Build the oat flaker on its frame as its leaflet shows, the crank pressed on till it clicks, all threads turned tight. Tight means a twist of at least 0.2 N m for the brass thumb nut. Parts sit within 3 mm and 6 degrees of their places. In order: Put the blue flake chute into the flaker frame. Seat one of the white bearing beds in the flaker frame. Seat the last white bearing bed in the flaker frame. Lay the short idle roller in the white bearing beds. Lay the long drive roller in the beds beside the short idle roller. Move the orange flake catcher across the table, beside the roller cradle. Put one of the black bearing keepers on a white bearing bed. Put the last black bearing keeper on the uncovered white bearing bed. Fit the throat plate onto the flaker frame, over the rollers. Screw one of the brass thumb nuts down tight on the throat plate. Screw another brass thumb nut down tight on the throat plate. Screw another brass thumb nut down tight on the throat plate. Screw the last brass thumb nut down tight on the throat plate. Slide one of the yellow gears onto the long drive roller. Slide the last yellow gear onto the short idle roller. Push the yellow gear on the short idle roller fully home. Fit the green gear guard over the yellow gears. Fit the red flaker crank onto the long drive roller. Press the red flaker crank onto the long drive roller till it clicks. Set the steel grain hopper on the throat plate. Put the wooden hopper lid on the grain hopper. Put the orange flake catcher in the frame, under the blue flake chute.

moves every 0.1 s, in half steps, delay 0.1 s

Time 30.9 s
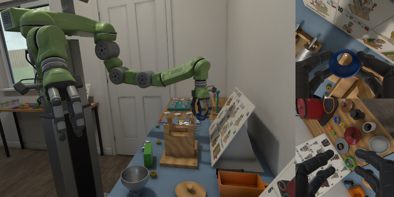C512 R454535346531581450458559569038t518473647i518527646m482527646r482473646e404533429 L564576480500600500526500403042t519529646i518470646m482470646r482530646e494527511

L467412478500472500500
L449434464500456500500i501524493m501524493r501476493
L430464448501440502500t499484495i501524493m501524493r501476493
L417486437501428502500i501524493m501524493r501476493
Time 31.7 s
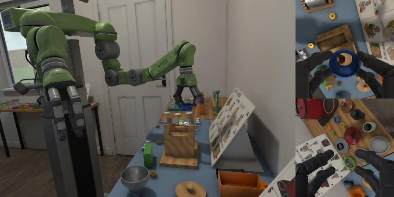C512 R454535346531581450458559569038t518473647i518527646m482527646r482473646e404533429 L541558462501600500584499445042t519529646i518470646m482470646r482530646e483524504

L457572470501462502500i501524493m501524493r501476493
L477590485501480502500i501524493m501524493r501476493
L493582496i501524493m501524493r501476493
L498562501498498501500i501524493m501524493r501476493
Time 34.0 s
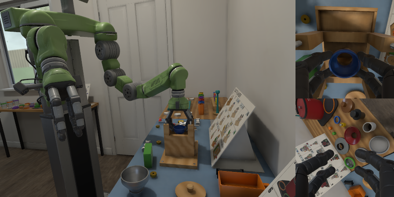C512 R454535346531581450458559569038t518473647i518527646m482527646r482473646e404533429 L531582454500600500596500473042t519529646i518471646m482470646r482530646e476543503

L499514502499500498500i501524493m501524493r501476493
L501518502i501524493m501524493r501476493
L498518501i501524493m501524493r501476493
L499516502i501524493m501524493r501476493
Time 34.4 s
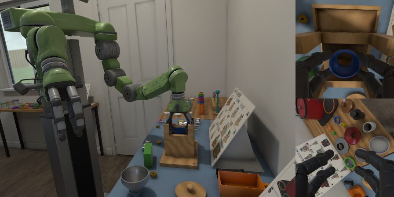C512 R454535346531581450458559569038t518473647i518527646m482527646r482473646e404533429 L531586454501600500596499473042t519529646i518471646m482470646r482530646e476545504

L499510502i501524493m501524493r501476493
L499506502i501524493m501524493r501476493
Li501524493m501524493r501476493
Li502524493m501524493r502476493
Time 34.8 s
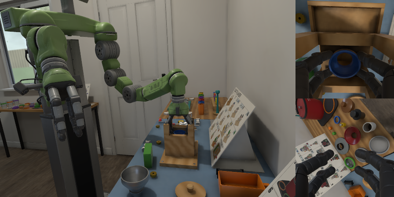C512 R454535346531581450458559569038t518473647i518527646m482527646r482473646e404533429 L531588454501600500596499473042t519529646i518471646m482470646r482530646e475546504

Li502524493m502524493r502476493
Li502524493m502524493r502476493
Lt500492498i501512497m501513497r501488497
Lt500501500i500501500m500501500r500499500
Li500499500m500499500r500501500
Lt500501500i500499500m500499500r500501500
Lt500501500i500498500m500498500r500501500
Lt500502500i500498500m500498500r500502500
Lt500505500i500495500m500495500r500505500
hold
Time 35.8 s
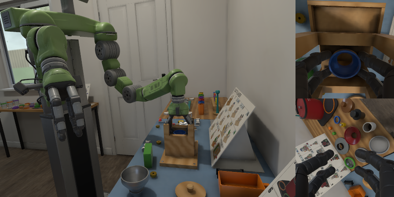C512 R454535346531581450458559569038t518473647i518527646m482527646r482473646e404533428 L531588454501600500596499473049t519532646i518467646m482467646r482533646e475546504

Lm500497500r500503500
hold
L501492502t500503500i500497500m500497500r500502500
L501482502
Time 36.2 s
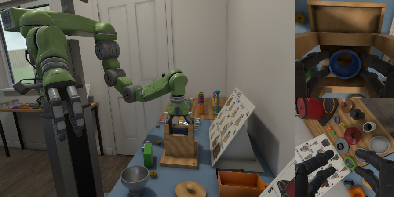C512 R454535346531581450458559569038t518473647i518527646m482527646r482473646e404533429 L531588454501600500596499473057t519536646i518463646m482464646r482537646e475546504

L499466502
L499448502
L499444502i500500501
L499456502
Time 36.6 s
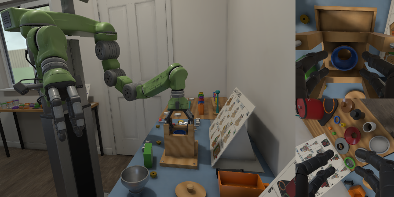C512 R454535346531581450458559569038t518473647i518527646m482527646r482473646e404533429 L531580454501600500596499473062t519539646i518461646m482461646r482538646e476543503

L499474502
hold
hold
hold
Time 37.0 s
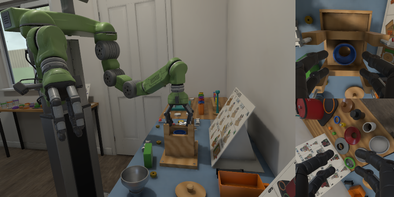C512 R454535346531581450458559569038t518473647i518527646m482527646r482473646e404533429 L531576454501600500596499473062t519539646i518461647m482461646r482538646e477540503

hold
L496484501494500502500t500495501i500506500m500505501r500495501
L497468503485500506500t500489501i500511500m500511501r500489501
L498448507475500509500t500497500i500504499m500504500r500496500
L501438518470500510500t500491498i500513497m500514497r500486497
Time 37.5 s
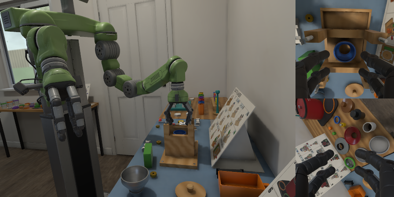C512 R454535346531581450458559569038t518473647i518527646m482527646r482473646e404533429 L531573454499600495596500473052t519534647i518466647m482465647r482534647e477539504

L508448545477500506500t500496500i500504500m500503500r500497500
L518472576492500500500t500496499i500504499m500505499r500495499
L527494601507500494500t500490498i500512497m500512497r500488497
L532506612514498490500t500497500i500503500m500504500r500496500
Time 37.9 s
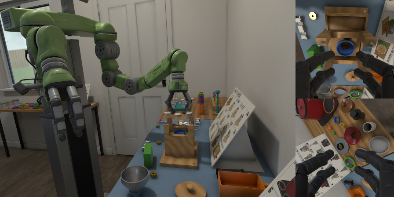C512 R454535346531581450458559569038t518473647i518527646m482527646r482473646e404533428 L533563462496598481596499473038t519528646i518474646m482473646r482526646e477536512

L534510619517498487500t500492498i500510498m500510498r500490498
L536512621517498487500t500505501i500493502m500493502r500508502
L536512621519500487500t500505501i500493502m500493502
L535514619520500489500
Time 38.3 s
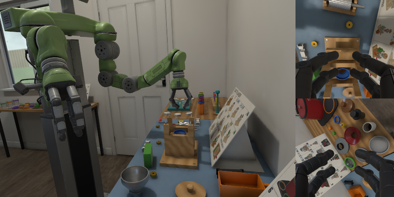C512 R454535346531581450458559569038t518473647i518527646m482527646r482473646e404533428 L540565485504599490596494474024t519521645i518481644m482481645r482518644e474535521

L537516616518498489500r500504501
L540522613514498492500
L547530610513498494500
L554536602510500497500
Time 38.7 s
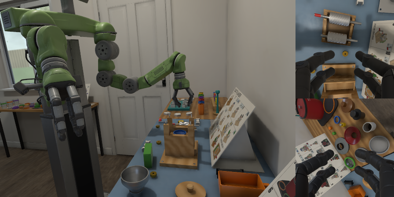C512 R454535347531581450458559569038t518473647i518527646m482527646r482473646e404533428 L548569510511599501596490474037t519527646i518473647m482473647r482527646e473538527

L560544594504500501500
L565552588502500506500
L572560584498500509500
L575564580496500509500
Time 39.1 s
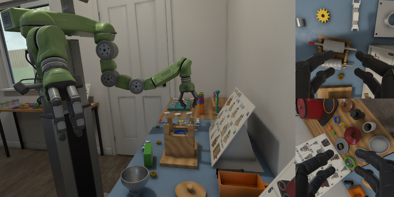C512 R454535347531581450458559569038t518473647i518527646m482527646r482473646e404533428 L560578529509600504596493474038t519527646i518473647m482473647r482527647e482539533

L570566570494500510500
L559568559496500507500
L534562536497500503500
L512552513
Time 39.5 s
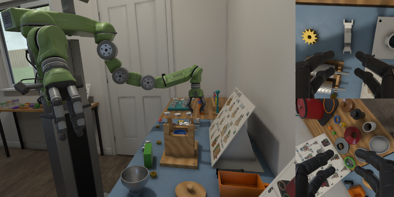C512 R455535347531581450458559569038t518473647i518527646m482527646r482473646e404533428 L575592544500600500597501474038t519527646i518473647m482473647r482527647e498535539

L501530502
hold
L498498499
hold
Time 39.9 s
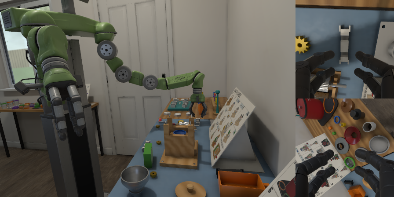C512 R454535347531581450458559569038t518473647i518527646m482527646r482473646e404533429 L576599546500600500597500474038t519527646i518473647m482473647r482527647e500536541

hold
hold
L498498499
hold
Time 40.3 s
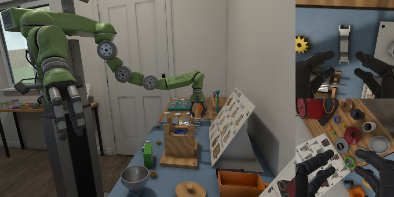C512 R454535347531581450458559569038t518473647i518527646m482527646r482473646e404533428 L577599546500600500597500474038t519527646i518473647m482473647r482527647e499537540

L498498499
hold
hold
L498520499
L495540497502498499500
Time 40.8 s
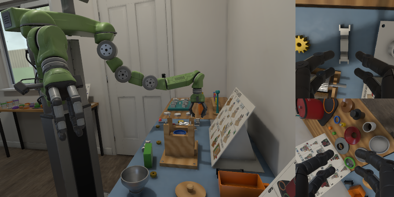C512 R454535347531581450458559569038t518473647i518527646m482527646r482473646e404533429 L577599545500600500597500474038t519527646i518473647m482473647r482527647e499537540

L495552497
L496548499t500498500i500503500m500503500r500497500
L496538501t500492500i500509500m500509500r500492500
L498524501t500489500i500512500m500512500r500488500
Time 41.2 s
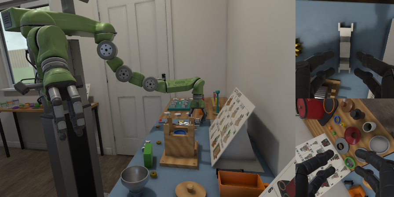C512 R454535347531581450458559569038t518473647i518527646m482527646r482473646e404533429 L576610545500600501597500475035t519526646i518474647m482474647r482526647e499539540

L498510501t500489500i500512500m500512500r500488500
Lt500497499i500506498m500506498r500494498
Lt500491496i500515493m500518492r500483493
Lt500481490i500528484m500531483r500469483
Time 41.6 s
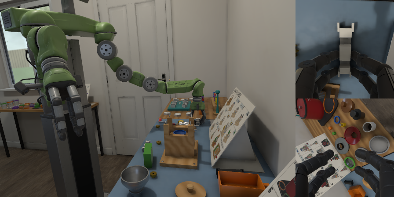C512 R454535347531581450458559569038t518473647i518527646m482527646r482473646e404533429 L576612545500600501597500475016t519517646i518484646m482482647r482519647e500539540

Lt500476487i500534480m500537478r500462478
Li500532481
hold
hold
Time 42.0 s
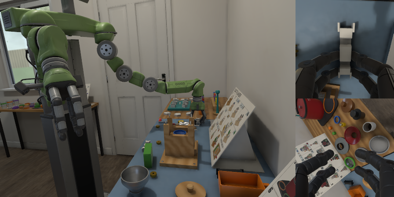C512 R454535347531581450458559569038t518473647i518527646m482527646r482473646e404533429 L576612545500600501597500475012t519515645i518486645m482483646r482518646e499539540

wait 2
L498480501
L498456501
L497422497
L495394495500498500500
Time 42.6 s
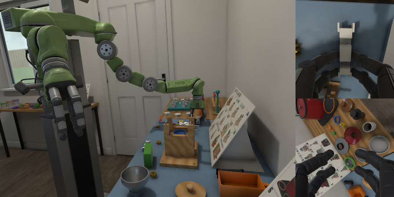C512 R454535347531581450458559569038t518473647i518527646m482527646r482473646e404533429 L576608545500600501597500475012t519515645i518486645m482483646r482518646e499539540

L494374491500496500500
L493366489499494502500
L493364487499494502500
L493366483501492502500
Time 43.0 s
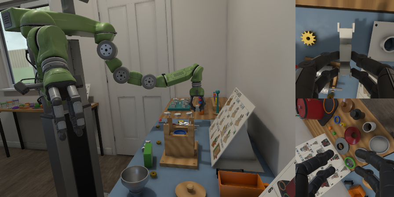C512 R454535347531581450458559569038t518473647i518527646m482527646r482473646e404533429 L575585544501600501597499477012t519515645i518486645m482483646r482518646e498533539

L487380474501488502500
L482392461499480502500
L473412445499470502500
L469430428501462502500
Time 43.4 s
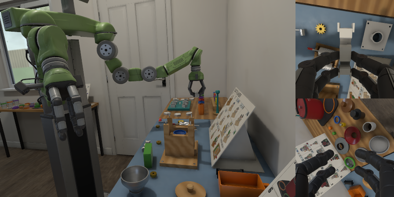C512 R454535347531581450458559569038t518473647i518527646m482527646r482473646e404533429 L573560539501600500599499486012t519515645i518486645m482483646r482518646e499521537

L460454411501452502500
L452472397499444502500
L447486386499436502500
L445494376499432502500
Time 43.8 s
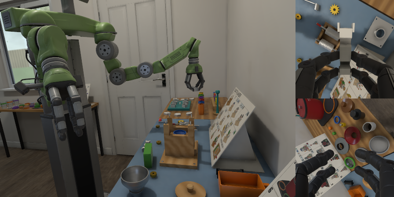C512 R454535347531581450458559569038t518473647i518527646m482527646r482473646e404533429 L566549522501600500598499519012t519515645i518486645m482483646r482518646e494515530

L442498373501430502500
L442500373498430501500
L444500374498430501500
L445504376498430501500
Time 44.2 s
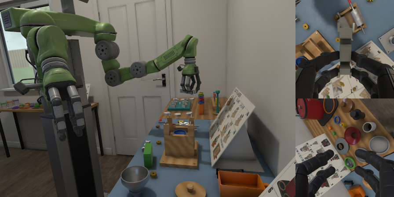C512 R454535347531581450458559569038t518473647i518527646m482527646r482473646e404533429 L555549496501600501578499563012t519515645i518486645m482483646r482518646e486515520

L446508382498434501500
L449524393498440501500
L463558421498456501500
L474588449498470501500
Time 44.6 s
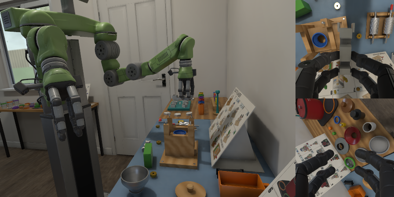C512 R454535346531581450458559569038t518473647i518527646m482527646r482473646e404533429 L544551471501600501540499592012t519515645i518486645m482483646r482518646e482517509

L488584476498484501500
L494558491498494501500
L498528501
hold
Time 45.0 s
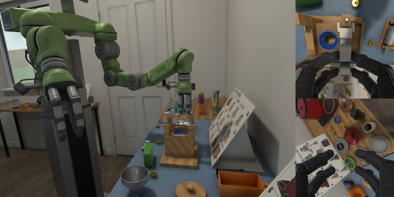C512 R454535346531581450458559569038t518473647i518527646m482527646r482473646e404533429 L541567464500600501526499596012t519515645i518486645m482483646r482518646e481530506

hold
hold
L499500502
hold
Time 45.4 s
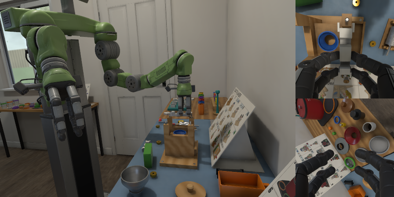C512 R454535346531581450458559569038t518473647i518527646m482527646r482473646e404533429 L540568464500600501527499596012t519515645i518486645m482483646r482518646e481532506

Li500531482r500463478
hold
L499502502
L499504502498500499500e499502502
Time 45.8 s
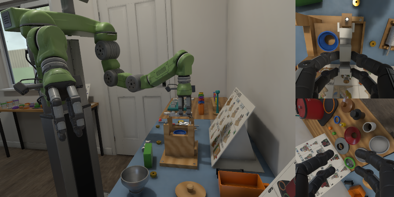C512 R454535346531581450458559569038t518473647i518527646m482527646r482473646e404533429 L540568464500600501527499596012t519515645i518486645m482483646r482518646e481532506

L499508502e497504503
L499512504e499506502
L497514505e499506502
L499512502e498504501
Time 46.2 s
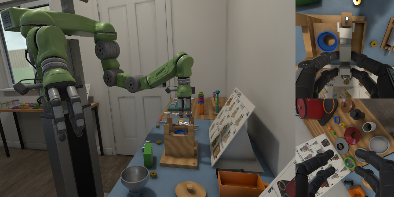C512 R454535346531581450458559569038t518473647i518527646m482527646r482473646e404533429 L541571464501600500527500596012t519515645i518486645m482483646r482518646e481533507

L498508501e500502500
Le500500500
hold
L499498502499500498500
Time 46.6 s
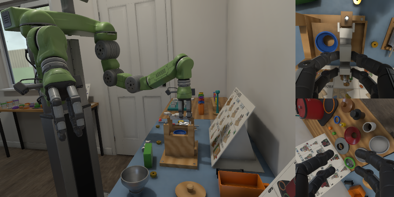C512 R454535346531581450458559569038t518473647i518527646m482527646r482473646e404533429 L541572464501600500527500596012t519515645i518486645m482483646r482518646e480533507

hold
hold
L499504502
L499510502
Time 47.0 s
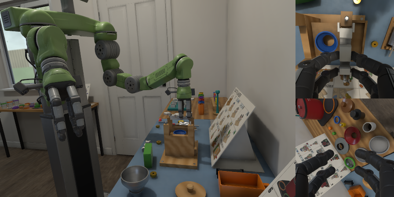C512 R454535346531581450458559569038t518473647i518527646m482527646r482473646e404533429 L540572464502600499527500596012t519515645i518486645m482483646r482518646e480534507

L499522502
L499532502
L499538504
L499536504
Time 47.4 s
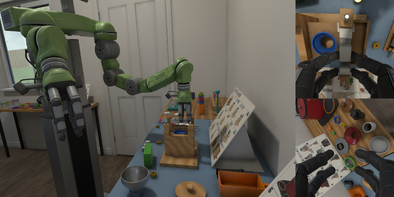C512 R454535346531581450458559569038t518473647i518527646m482527646r482473646e404533429 L540578464502600500527500596012t519515645i518486645m482483646r482518646e479536508

L499526502500500500500
L499516502
L499508502
hold
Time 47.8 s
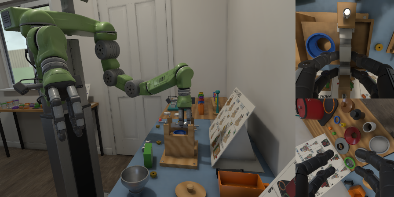C512 R454535346531581450458559569038t518473647i518527646m482527646r482473646e404533429 L541583464502600500527500596012t519514645i518486645m482483646r482517645e479540508

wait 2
Lt500489495i500517493m500520491r500480491
Lt500499500i500501500m500501500r500499500
Lt500501500i500499500m500499500r500501500
Lt500501500i500499500m500499500r500501500
Lt500502500i500499500m500499500r500501500
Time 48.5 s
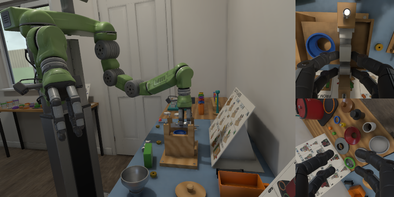C512 R454535346531581450458559569038t518473647i518527646m482527646r482473646e404533429 L541583464502600500527500596016t519516645i518484645m482481646r482520646e479540508

Lt500502500i500498500m500498500r500502500
Lt500506500i500493500m500495500r500505500
Lt500506501i500492501m500495500
Li500494501
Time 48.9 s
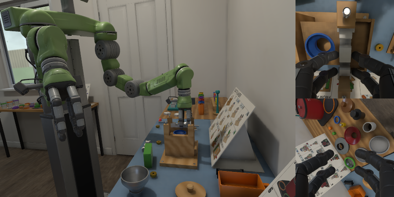C512 R454535346531581450458559569038t518473647i518527646m482527646r482473646e404533429 L541583464501600500527500596025t519521645i518480645m482478646r482523646e479540508

Lt500503501
hold
hold
L499488502t500502500i500498500m500499500r500501500
L499474502
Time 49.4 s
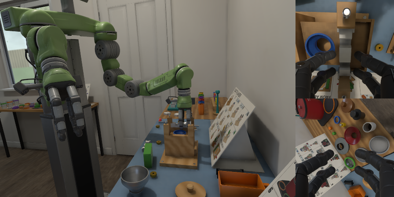C512 R454535346531581450458559569038t518473647i518527646m482527646r482473646e404533429 L541583464501600500527500596033t519525646i518476646m482475646r482525646e479540508

L499454502
L499444502
L498450501
L498464501
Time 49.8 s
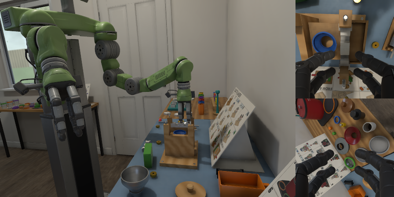C512 R454535346531581450458559569038t518473647i518527646m482527646r482473646e404533429 L541574464502600500527500596036t519526646i518474646m482474646r482526646e479536508

L499482502
L499492502
hold
hold
hold
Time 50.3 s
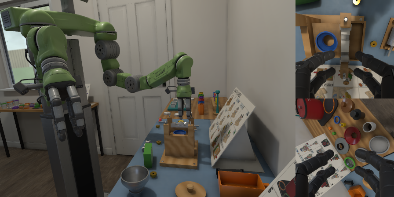C512 R454535346531581450458559569038t518473647i518527646m482527646r482473646e404533429 L540571464501600500527500596036t519526646i518474646m482474646r482526646e480533507

hold
hold
L499498504
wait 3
L489492497500508500500t500501500i500499500m500499500r500501500
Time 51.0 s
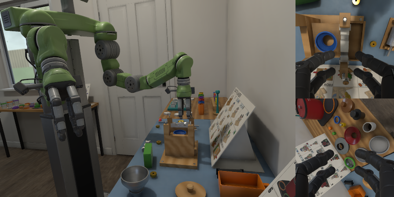C512 R454535346531581450458559569038t518473647i518527646m482527646r482473646e404533429 L540571465502600500527500596036t519526646i518474646m482474646r482526646e480533507

L475482490498518501500
L452464482499534502500
L431452475499550502500m500499500
L416452472498564501500
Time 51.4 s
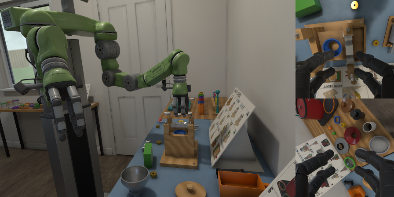C512 R454535346531581450458559569038t518473647i518527646m482527646r482473646e404533429 L534566462501600499543501590038t519527646i518473646m482474646r482527646e477531507

L407466477498572501500
L405498492500578500500
L406534506501580498500
L411564522503580495500
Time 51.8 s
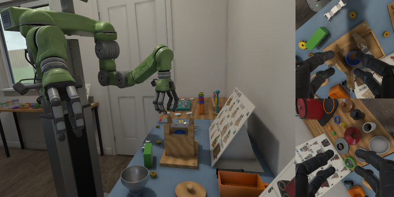C512 R454535346531581450458559569038t518473647i518527646m482527646r482473646e404533429 L515562458501600497582501557038t519527646i518473646m482473646r482527646e466526510

L413582529505580495500
L411588532505580495500
L414590533505576497500
L427592536505558503500
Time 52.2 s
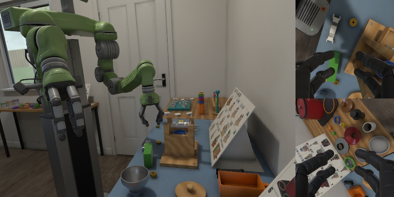C512 R454535346531581450458559569038t518473647i518527646m482527646r482473646e404533429 L497578463505600499600495503038t519527646i518473646m482473646r482527646e451536522

L446596537504538509500
L469584525503518510500
L489564513
L499534502
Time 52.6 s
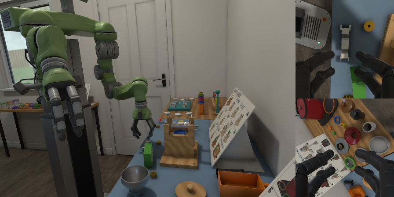C512 R454535347531581450458559569038t518473647i518527646m482527646r482473646e404533429 L488597469500600501598500479038t519527646i518473646m482473646r482527646e443544531

hold
hold
hold
L499520502
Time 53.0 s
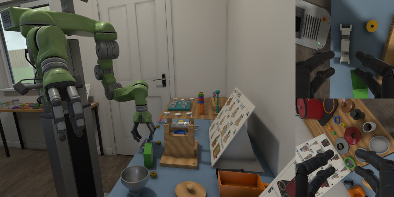C512 R454535346531581450458559569038t518473647i518527646m482527646r482473646e404533429 L488600469500600501598500479038t519527646i518473646m482473646r482527646e443546531

L501540502
L501552502499502498500
L501548502t500498500i500502500m500503500r500498500
L499536502t500493500i500508500m500508500r500493500
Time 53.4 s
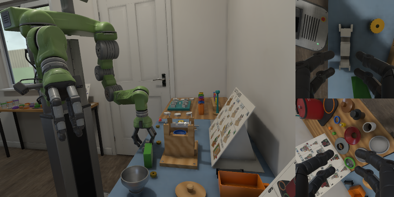C512 R454535346531581450458559569038t518473647i518527646m482527646r482473646e404533429 L488608469500600501598500478038t519527646i518473646m482473646r482527646e443549531

L499522502t500489500i500512500m500512500r500489500
L499510502t500489500i500512500m500512500r500489500
Lt500498500i500503499m500504499r500497500
Lt500493496i500513494m500515493r500486494
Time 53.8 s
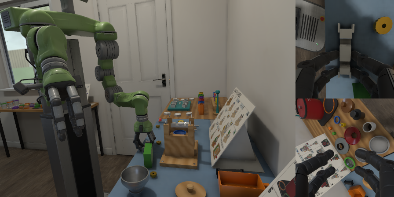C512 R454535346531581450458559569038t518473647i518527646m482527646r482473646e404533429 L488612469501600501598499478017t519517646i518484647m482481647r482519647e443551532

Lt500483491i500526486m500529485r500472486
Lt500476487i500534480m500537478r500463478
Li500532481m500536479
Lt500478489i500531482r500464480
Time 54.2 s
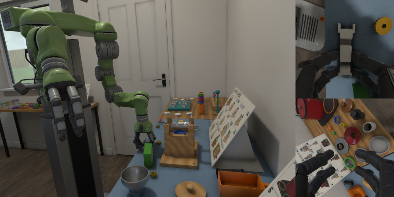C512 R454535346531581450458559569038t518473647i518527646m482527646r482473646e404533429 L488612469501600501598499478013t519515645i518486644m482483645r482518645e443551532

hold
hold
L498482501
L499460502
L498432509504498501500
